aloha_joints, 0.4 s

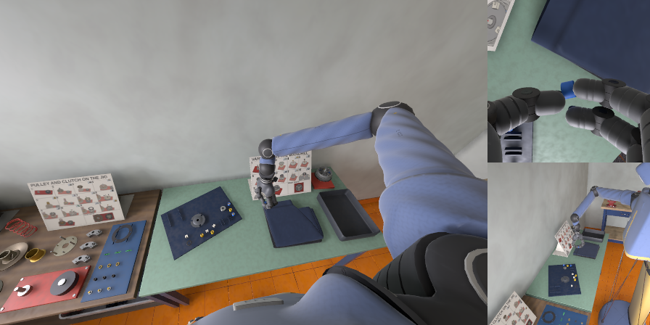R joints 84 49 -113 113 -69 -9 -47, 589 -290 926, -11 0 -99, -94 -33 11, 3, tips 0 -15 159, 15 13 161, -15 8 159. Torso joints 913. Base. Camera 136 -32 1733, 69 -21 -69, -29 -96 0
[1.462, 0.857, -1.972, 1.975, -1.205, -0.155, -0.819, 0.02, 0.000, -0.015, 0.159, 0.015, 0.013, 0.161, -0.015, 0.008, 0.159, 0.913, 0.000, 0.000, 0.000]

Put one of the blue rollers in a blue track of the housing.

[1.482, 1.005, -1.985, 1.927, -1.215, -0.110, -1.059, 0.00, 0.000, -0.012, 0.157, 0.015, 0.008, 0.158, -0.015, 0.008, 0.159, 0.914, 0.000, 0.000, 0.000]
